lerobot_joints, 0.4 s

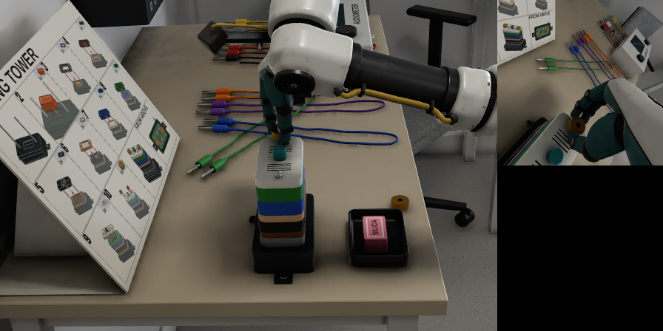R joints 41 1 69 -36 -101 72, 565 -339 1000, 0 1 -100, 14 -99 -1, 18, tips 14 31 124, 24 64 125, 6 64 125, -10 41 57, -22 41 52. Torso joints 424. Base. Camera 599 524 1441, 1 -87 -50, -100 3 -8
{"j1.pos": 41.5, "j2.pos": 0.9, "j3.pos": 68.7, "j4.pos": -36.1, "j5.pos": -101.0, "j6.pos": 71.7, "grip.pos": 19, "thumb_x.pos": 14.2, "thumb_y.pos": 30.8, "thumb_z.pos": 123.6, "index_x.pos": 23.8, "index_y.pos": 63.7, "index_z.pos": 125.2, "middle_x.pos": 6.1, "middle_y.pos": 63.7, "middle_z.pos": 124.7, "ring_x.pos": -9.7, "ring_y.pos": 41.4, "ring_z.pos": 56.9, "little_x.pos": -21.6, "little_y.pos": 40.5, "little_z.pos": 51.7, "t1.pos": 424.2, "forward.pos": 0.0, "left.pos": 0.0, "turn_left.pos": 0.0}

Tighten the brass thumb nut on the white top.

{"j1.pos": 52.5, "j2.pos": 0.5, "j3.pos": 48.0, "j4.pos": -36.4, "j5.pos": -110.7, "j6.pos": 101.1, "grip.pos": 20, "thumb_x.pos": 13.8, "thumb_y.pos": 29.0, "thumb_z.pos": 123.8, "index_x.pos": 23.7, "index_y.pos": 65.7, "index_z.pos": 125.3, "middle_x.pos": 6.1, "middle_y.pos": 64.9, "middle_z.pos": 125.0, "ring_x.pos": -9.7, "ring_y.pos": 40.8, "ring_z.pos": 57.3, "little_x.pos": -21.7, "little_y.pos": 40.0, "little_z.pos": 51.4, "t1.pos": 424.2, "forward.pos": -0.1, "left.pos": 0.1, "turn_left.pos": 0.0}
